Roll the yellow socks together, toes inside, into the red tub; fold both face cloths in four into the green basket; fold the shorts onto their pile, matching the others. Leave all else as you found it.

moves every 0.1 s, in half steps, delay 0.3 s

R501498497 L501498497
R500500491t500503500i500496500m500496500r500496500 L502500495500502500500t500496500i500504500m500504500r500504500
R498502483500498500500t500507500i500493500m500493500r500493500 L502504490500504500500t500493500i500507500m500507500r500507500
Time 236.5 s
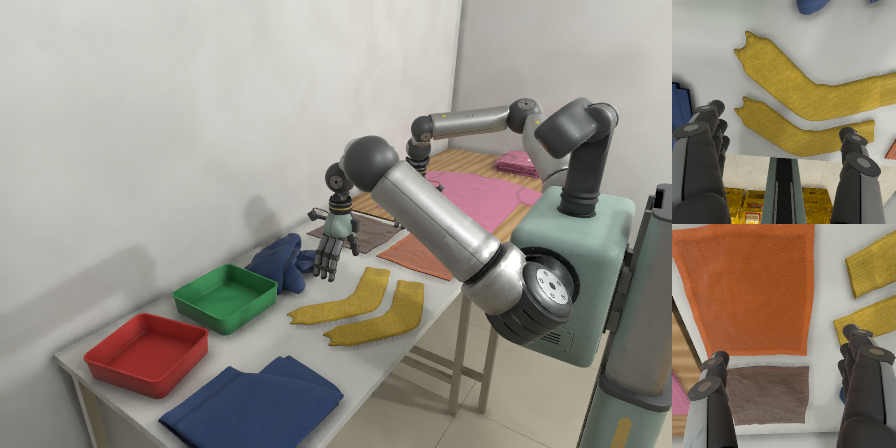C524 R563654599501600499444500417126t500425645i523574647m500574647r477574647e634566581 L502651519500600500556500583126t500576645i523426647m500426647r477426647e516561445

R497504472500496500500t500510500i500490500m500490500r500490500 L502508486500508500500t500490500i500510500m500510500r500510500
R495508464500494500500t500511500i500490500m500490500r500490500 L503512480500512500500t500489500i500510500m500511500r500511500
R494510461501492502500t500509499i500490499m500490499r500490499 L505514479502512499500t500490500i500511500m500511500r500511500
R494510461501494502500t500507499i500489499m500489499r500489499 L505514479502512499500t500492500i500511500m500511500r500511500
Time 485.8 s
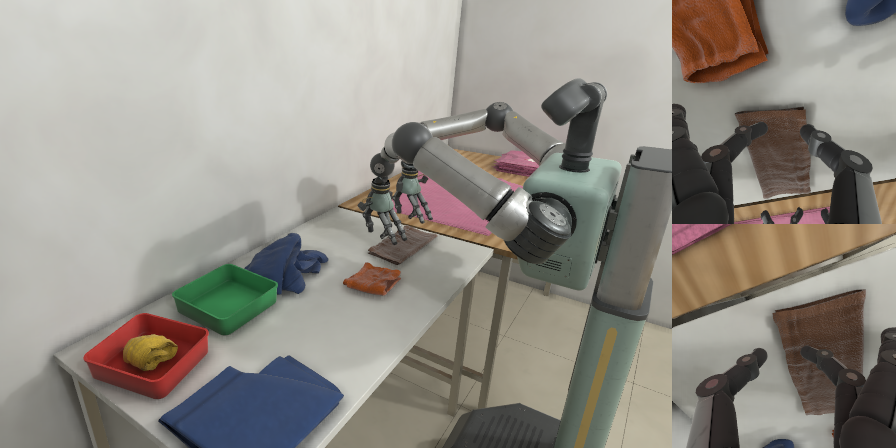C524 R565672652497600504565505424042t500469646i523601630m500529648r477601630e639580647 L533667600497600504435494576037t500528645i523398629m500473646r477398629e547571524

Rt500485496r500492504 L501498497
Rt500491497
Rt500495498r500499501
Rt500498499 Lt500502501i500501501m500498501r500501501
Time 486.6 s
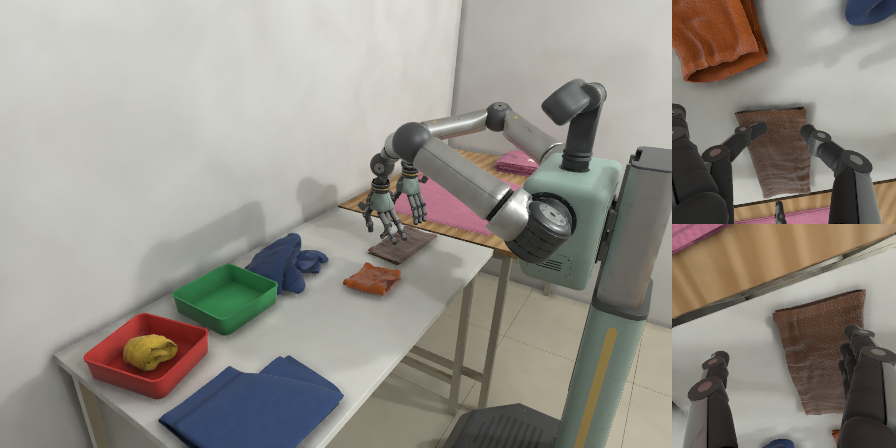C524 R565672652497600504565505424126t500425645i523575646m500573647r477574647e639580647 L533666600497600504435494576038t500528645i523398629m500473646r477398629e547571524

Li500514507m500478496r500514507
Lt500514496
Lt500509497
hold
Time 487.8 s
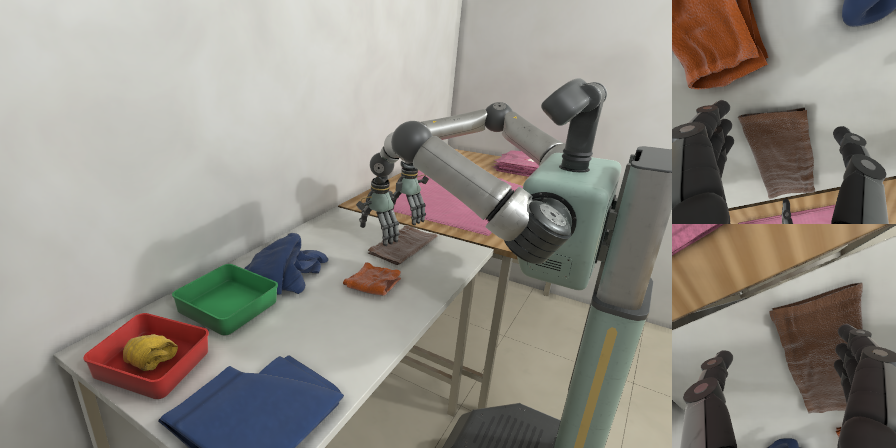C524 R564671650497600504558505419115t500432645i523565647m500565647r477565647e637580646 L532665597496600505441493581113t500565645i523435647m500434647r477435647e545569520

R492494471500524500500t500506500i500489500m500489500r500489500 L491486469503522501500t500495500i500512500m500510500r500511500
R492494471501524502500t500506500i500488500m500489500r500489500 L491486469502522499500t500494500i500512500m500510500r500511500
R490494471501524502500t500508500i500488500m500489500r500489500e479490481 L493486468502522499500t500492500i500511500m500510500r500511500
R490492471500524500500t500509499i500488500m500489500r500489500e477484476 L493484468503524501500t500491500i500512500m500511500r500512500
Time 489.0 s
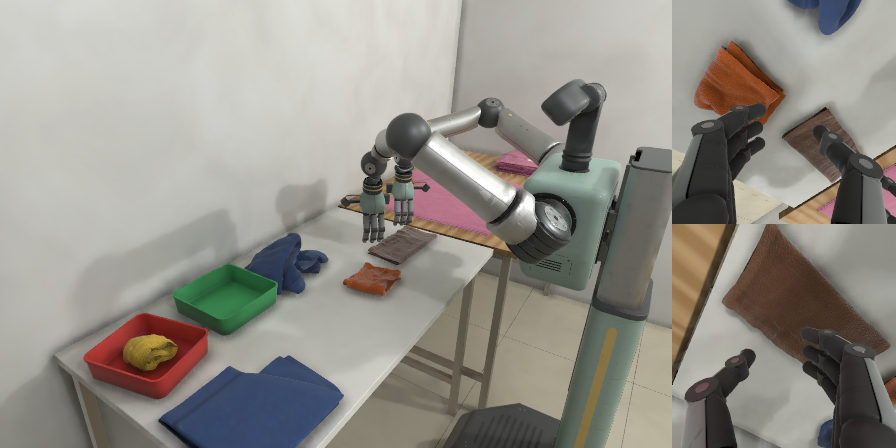C524 R557668632500600508506508400049t500460645i523525647m500526647r477526647e627573636 L525657577499599512489488599053t500541646i523472647m500471647r477471647e540560495

R489498470502524499500t500504499i500497499m500497499r500497499e473496473 L492488471502522499500t500490498i500506499m500506499r500506499
R487504466502524499500t500510497i500494498m500494498r500494498e470494468 L493492472503522501500t500498500i500501500m500500501r500500499
R486508463500524500500t500503500i500500499m500499500r500500499e469504471 L492494471503522501500t500499500m500499500r500499500e487514475
R484512463500524500500t500502499i500501500r500501500 L490494471502522499500t500499501i500497501e486520476
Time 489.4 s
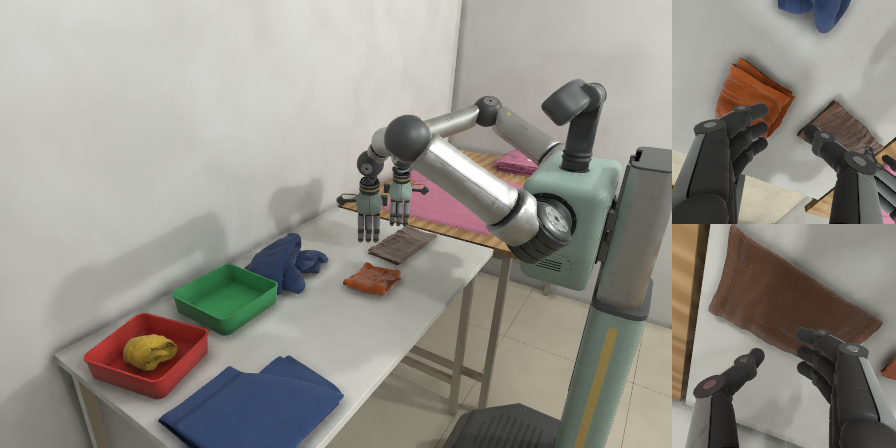C524 R554667625501600508487509401034t500471646i523522647m500522647r477522647e623572632 L523654571502599514507486599041t500532645i523474646m500474646r477474646e538560487

R482514464502526499500t500507499i500498500m500498500r500498500 L492496475502522499500
R484516463502524499500t500501500i500502501m500502500r500502501e467506465 L492494475502522499500m500499500
R483514462501524502500t500502500i500500501m500500499r500500501e468502463 L494494474502524499500e490514480
R483512462503524501500t500499501i500503501m500502500r500502501 L494494474502524499500e487520479
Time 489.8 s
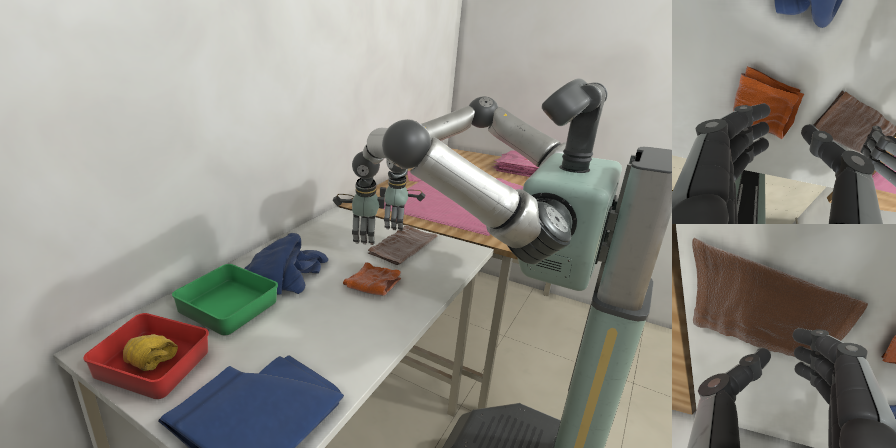C524 R551669618503600509471509405027t500475645i523520646m500520647r477520646e618573627 L521653565504599516522484596038t500530645i523475647m500475646r477475646e537562482

R483516462502524499500 L491496473502522499500e493510481
R481516463500524500500i500501500r500501500 L492496475502522499500
R484516463500524500500 L492496475502522499500
R487522471500522500500e474516466 L495494476502522499500e494514483
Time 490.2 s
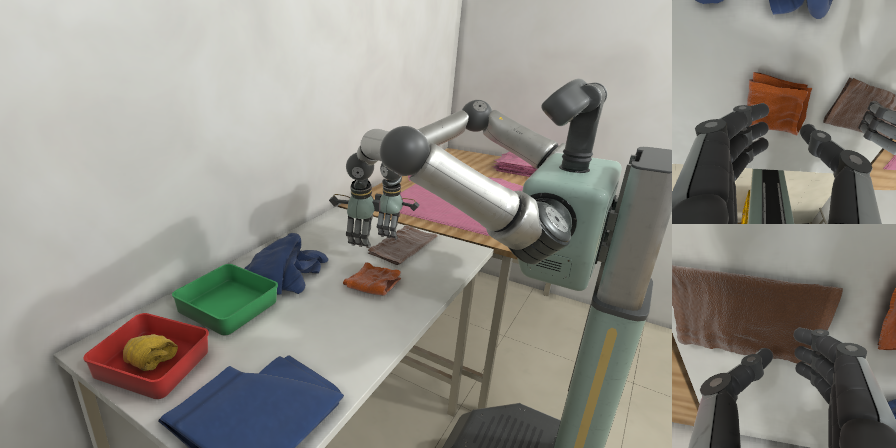C524 R547672610506599510454511412025t500477644i523520647m500520646r477521647e611575620 L519652559508598516538482591037t500528645i523474647m500474646r477475646e535564476

R490530476501516502500e477514469 L495494478502520499500e491518487
R495532485501510502500 L495496482502516499500
R499530494500504500500 L496496488502512499500
R503520501 L499496494500508500500
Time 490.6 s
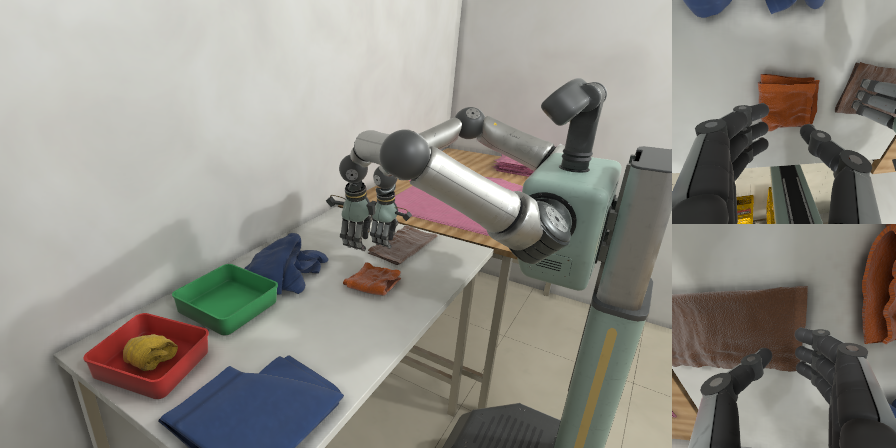C524 R543677603508599509439512422026t500477645i523521647m500521646r477521647e605578613 L517652554511598516553480582037t500528645i523474647m500474646r477475646e535565471

hold
R504500500
R502498499
hold
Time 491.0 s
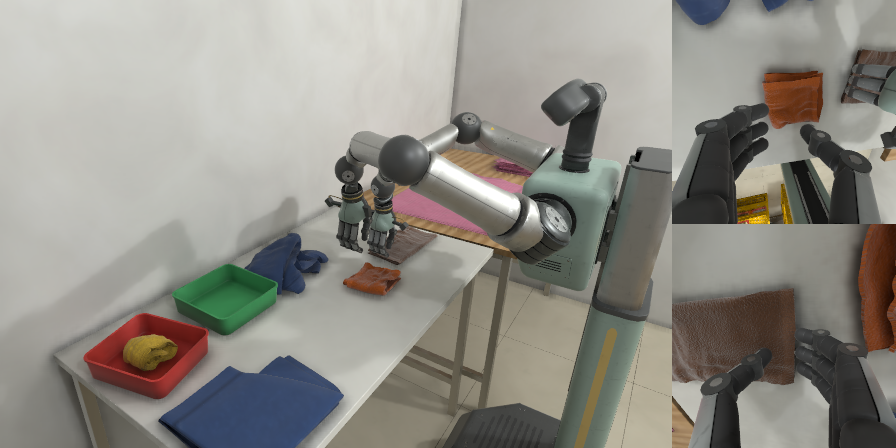C524 R542683600509599509436512424026t500477645i523521647m500521646r477521647e603582612 L515651551514598516561479577037t500528645i523474647m500474646r477475646e534566469

hold
hold
hold
R506498504 L506498504
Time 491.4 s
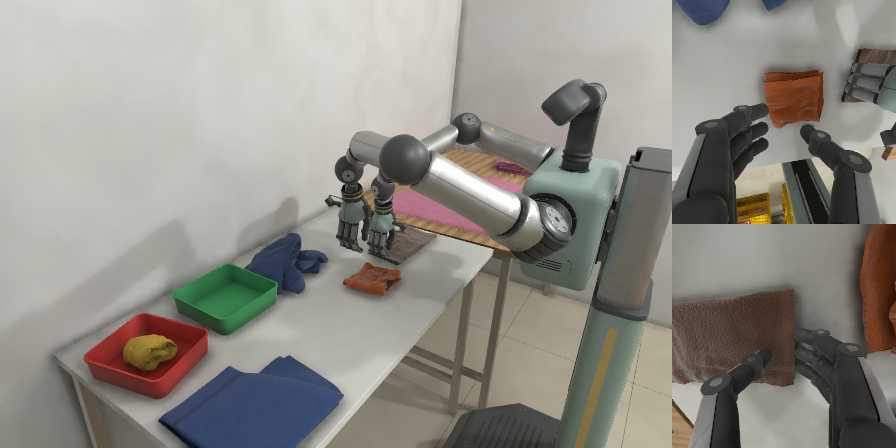C524 R541683600508599509436512424026t500477645i523521647m500521646r477521647e603582612 L515651551514598516561479577037t500528645i523474647m500474646r477475646e535566469

hold
R504498503
hold
hold
R502508499
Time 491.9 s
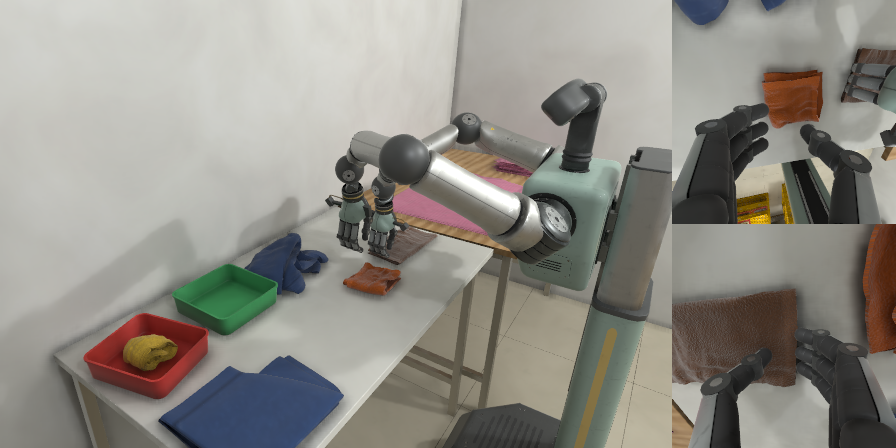C524 R542683601508599509436512424026t500477645i523521647m500521646r477521647e603582612 L516651551514598516561479577037t500528645i523474647m500474646r477475646e535566469

R503516501
R503520501
R503518501
R504510498
hold
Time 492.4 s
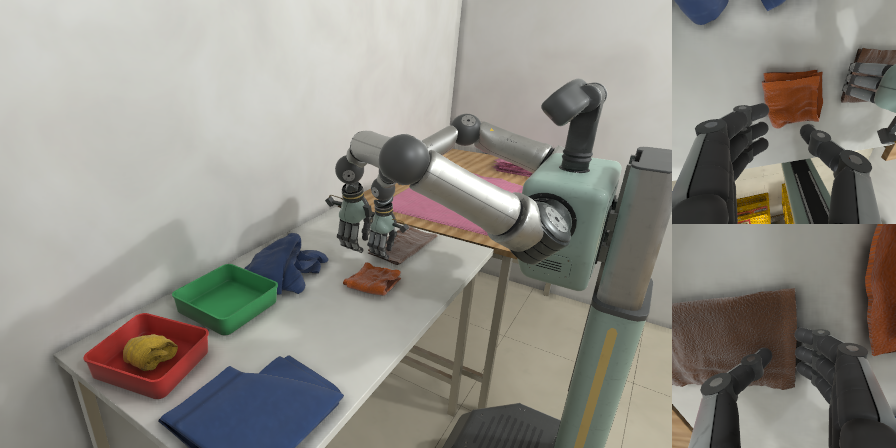C524 R542685601508599509436512424026t500477645i523521647m500521646r477521647e602583612 L516651551514598516561479577037t500528645i523474647m500474646r477475646e534566469

hold
hold
Rt500515498i500494500m500490499r500493500
hold
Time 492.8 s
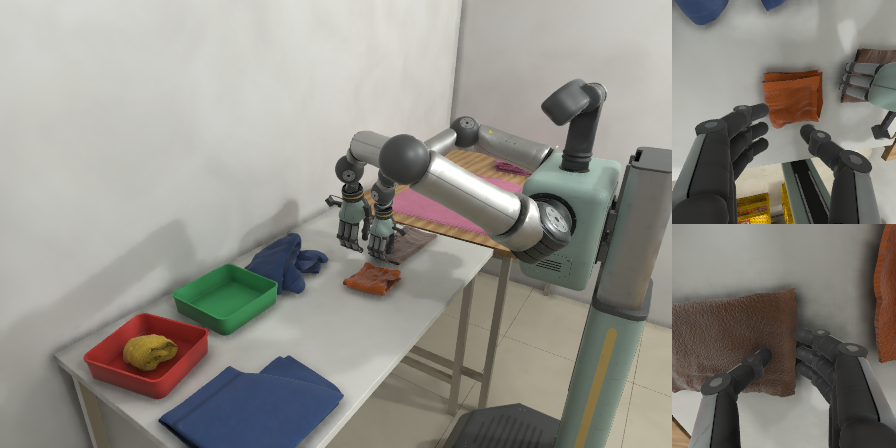C524 R542688601508599509436512424026t500477645i523521646m500521646r477521647e602585612 L516651551514598516561479577037t500528645i523474647m500474646r477475646e534566469

Rt500515498m500490499
Rt500511498m500490498
Rm500490497
Rm500490497
R503500501
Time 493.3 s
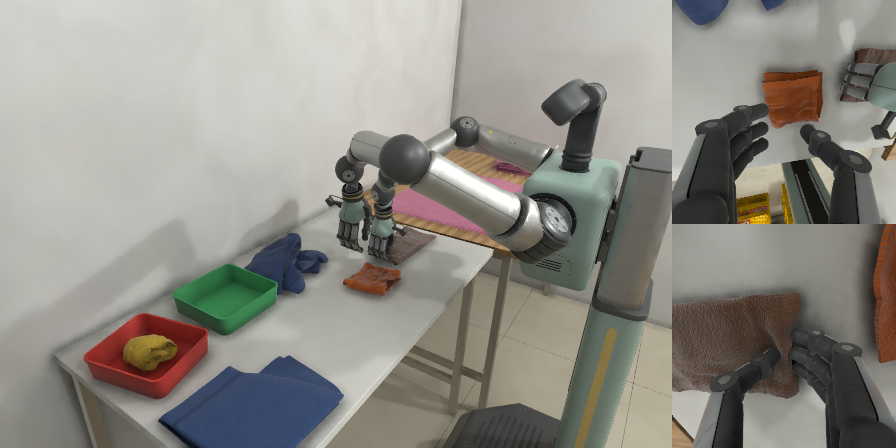C524 R542688601508599509436512424007t500489644i523516647m500513646r477515647e602585612 L516651551514598516561479577037t500528645i523474647m500474646r477475646e534566469

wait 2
R504488503499500503500
R506478504496500504500
R507474505494500505500
R507474505496500504500
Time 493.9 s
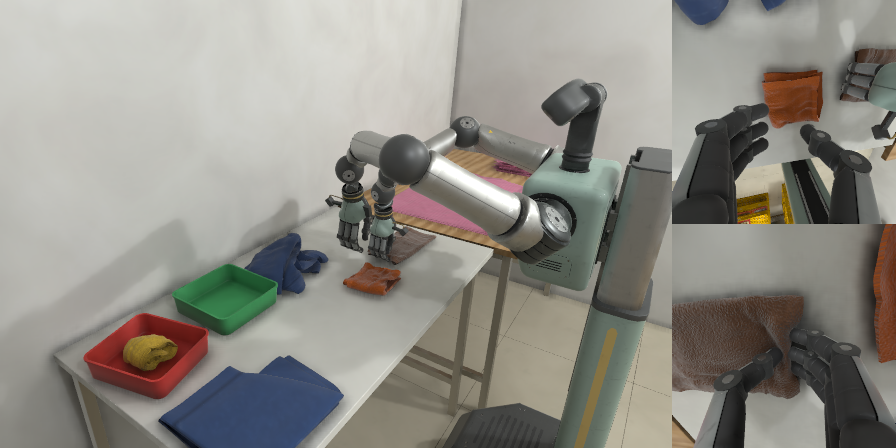C524 R542688601508599509436512424004t500489645i523515646m500511646r477515647e603584613 L516651551514598516561479577037t500528645i523474647m500474646r477475646e534566470

R504484503496500502500
R503494501498500501500
hold
hold
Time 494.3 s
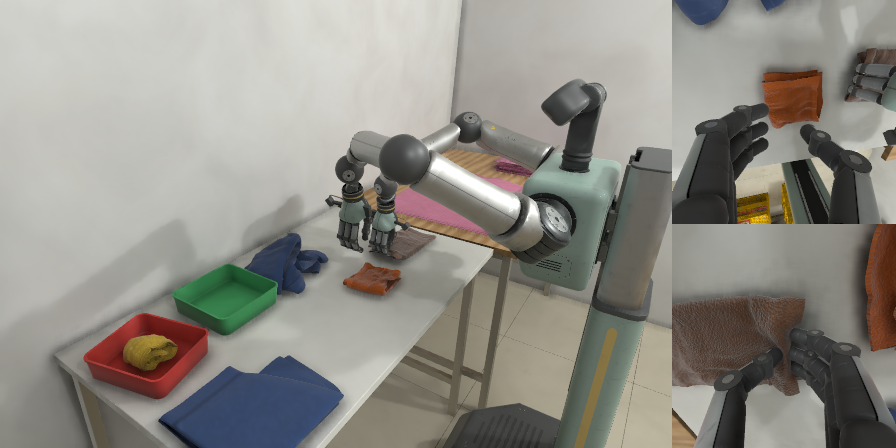C524 R542683602505600506435508424004t500489645i523515646m500511646r477515647e606582617 L516651551514598516561479577037t500528645i523474647m500474646r477475646e534566470

R506490504497500504500
R508480507494500505500
R511472512490500507500
R513468513488500508500
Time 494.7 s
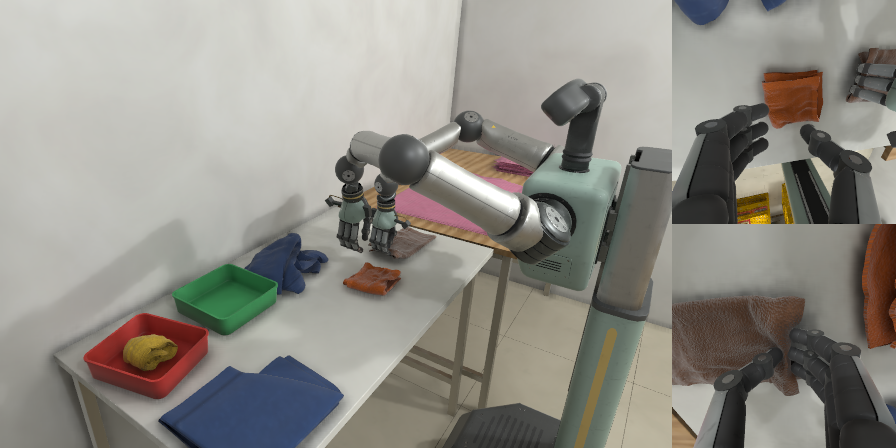C524 R542683602505600505435507424004t500489645i523515646m500511646r477515647e606582617 L516651551514598516561479577037t500528645i523474647m500474646r477475646e534566469

R516466514488500511500e540482540
R517466516488500511500
R519466520488500511500
R521466523488500511500
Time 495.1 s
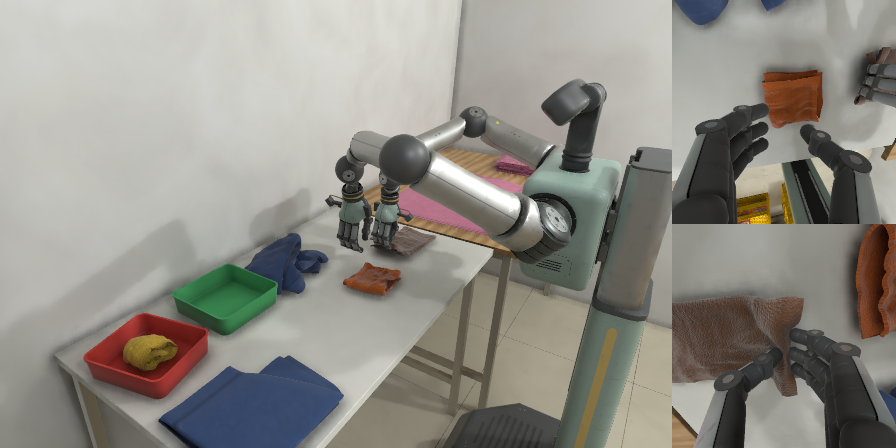C524 R544677604500600499435499424004t500490645i523515646m500511646r477515647e612579624 L516651551514598516561479577037t500528645i523474647m500474646r477475646e534566469

R522466527487500509500
R525468528488500508500
R527472531489500510500
R528476533489500510500
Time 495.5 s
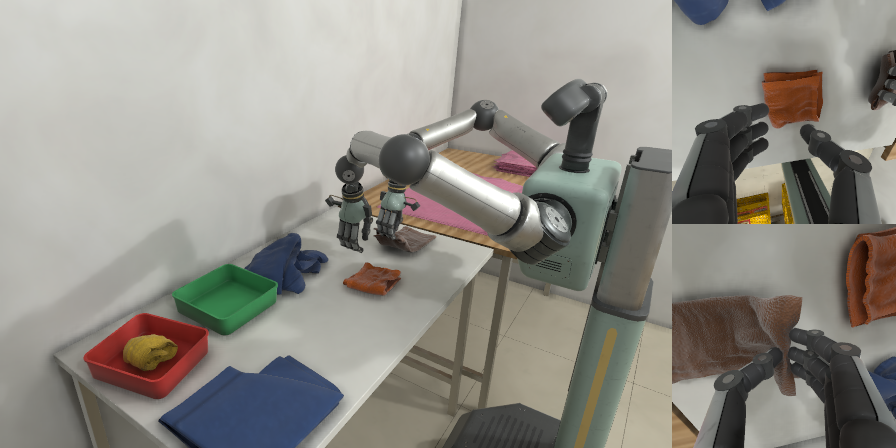C524 R547670608491599490436486425004t500490644i523515646m500511646r477515647e623576634 L516651551514598516561479577037t500528645i523474647m500474646r477475646e534566469

R529480535488498511500
R528482533488498508500
R528486533490498507500
R525488528490498507500
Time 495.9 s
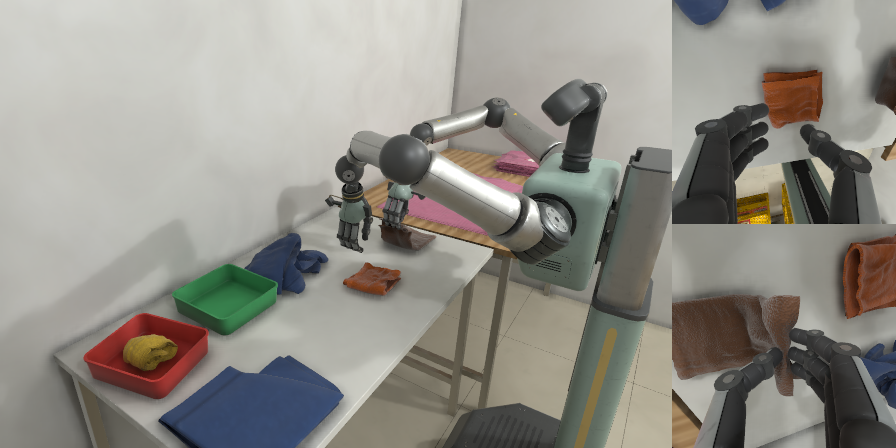C524 R552664614484597481437475426004t500490644i523515646m500511646r477515647e636576644 L516651551514598516561479577037t500528645i523474647m500474646r477475646e534566469

R520492521492498506500
R514494515496500504500e520500508
hold
hold
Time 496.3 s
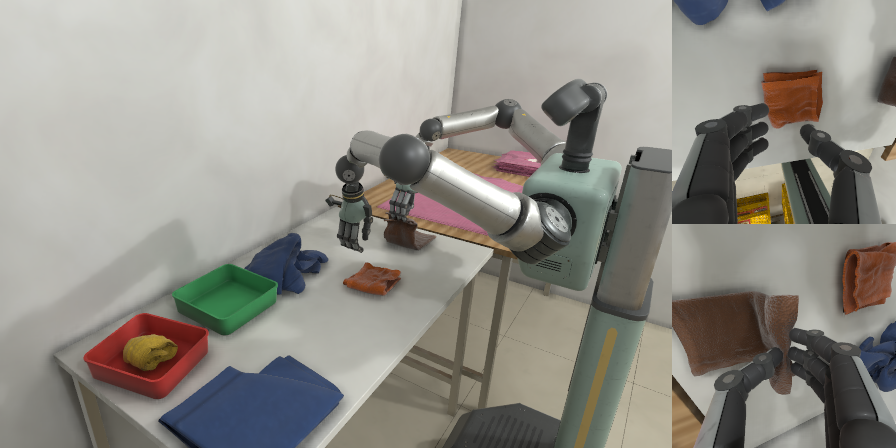C524 R558661621478594473440465428004t500490644i523515646m500511646r477515647e648578650 L516651551514598516561479577037t500528645i523474647m500474646r477475646e534566469

hold
R502498499
hold
hold
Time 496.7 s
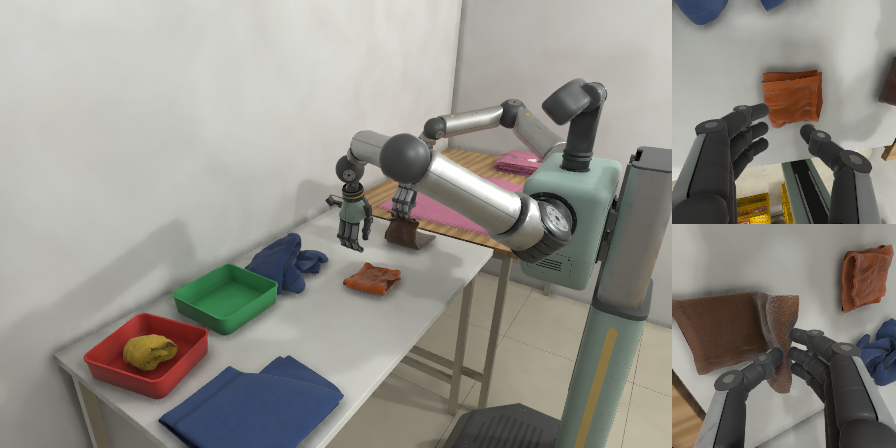C524 R559660623476593471441463429004t500490644i523515646m500511646r477515647e651578651 L516651551513598516561479577037t500528645i523474647m500474646r477475646e534566469

hold
R501498497
hold
R504500503498500501500
R512502510497500504500
R518506518496500504500
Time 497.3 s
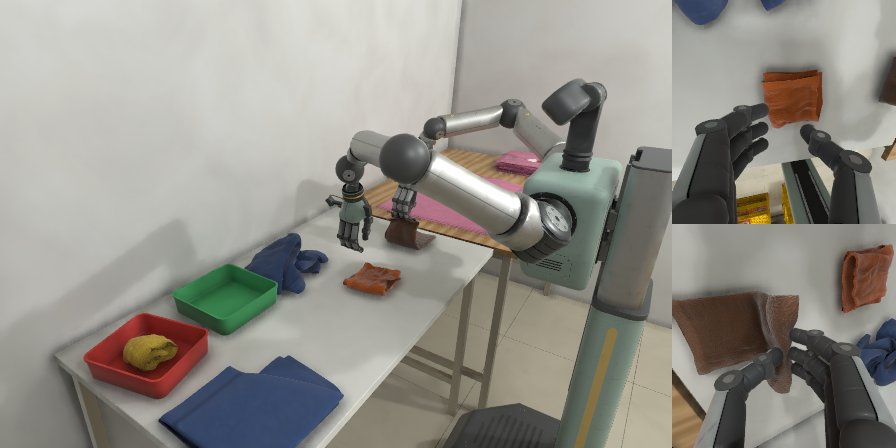C524 R559660623477593471441463429004t500490644i523515646m500511646r477515647e651578651 L516651551514598516561479577037t500528645i523474647m500474646r477475646e534566469

R524510526494498505500
R526514529492500506500
R526514529490500507500
R525514528492500506500
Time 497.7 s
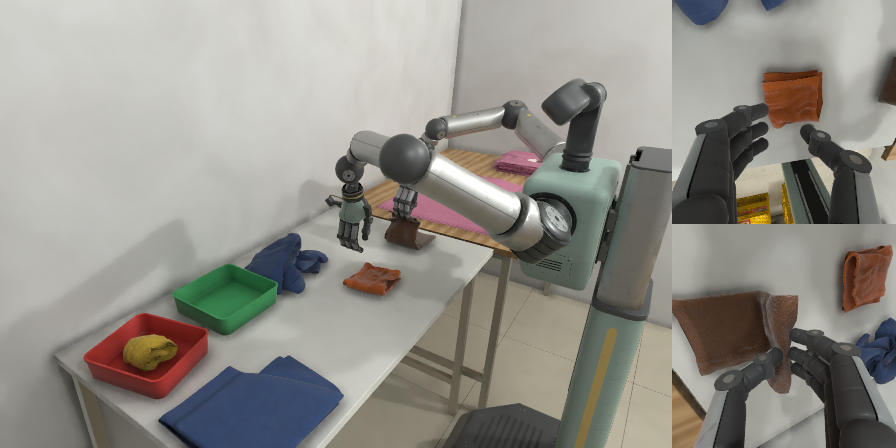C524 R561661625475592469442460429004t500490644i523515646m500511646r477515647e654580653 L516651551514598516561479577037t500528645i523474647m500474646r477475646e534566469

R523518529492500506500
R522520527492500506500
R522522525494500505500
R522524522494500505500
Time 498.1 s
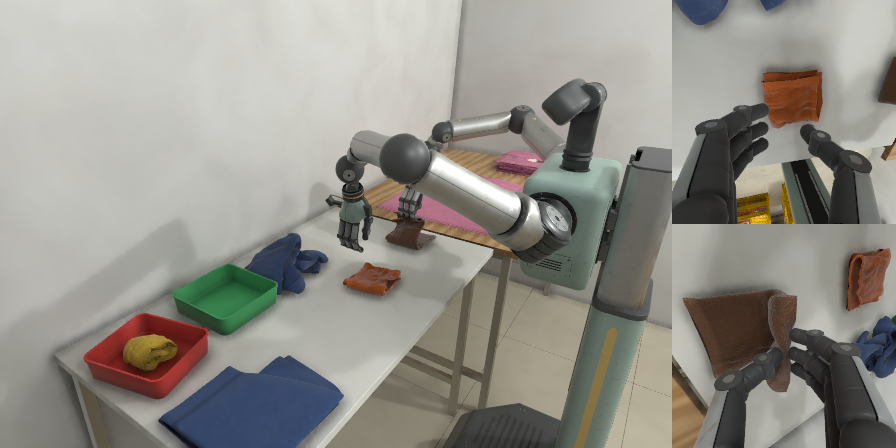C524 R567665632470588463444452432004t500490644i523515646m500511646r477515647e665586657 L516651551513598516561479577037t500528645i523474647m500474646r477475646e534566469

R520526521494500505500
R520528521494500505500
R519530520494500505500
R515528517
